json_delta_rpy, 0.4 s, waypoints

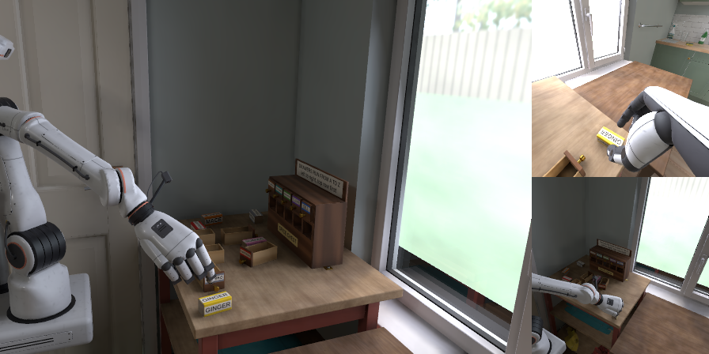R 441 -278 105, 46 18 -87, 36 -93 0, 25, tips 22 34 176, 22 99 178, 9 62 106, -14 57 94, -30 56 85. Base. Camera 192 -1229 600, 39 89 -25, 92 -39 3

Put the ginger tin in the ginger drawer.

{"arm": {"position": {"x": -3.5, "y": -15.1, "z": -17.5}, "rotation": {"roll": -0.5, "pitch": 1.0, "yaw": -10.4}, "thumb": {"thumb_x": 0.1, "thumb_y": -0.1, "thumb_z": 0.0}, "index": {"index_x": -0.1, "index_y": 0.0, "index_z": 0.0}, "middle": {"middle_x": -0.9, "middle_y": 0.0, "middle_z": 0.3}, "ring": {"ring_x": -0.2, "ring_y": 0.0, "ring_z": 0.2}, "little": {"little_x": 0.3, "little_y": -0.1, "little_z": 0.3}}, "base": {"forward": 0.2, "left": -0.3, "turn_left": 0.0}}
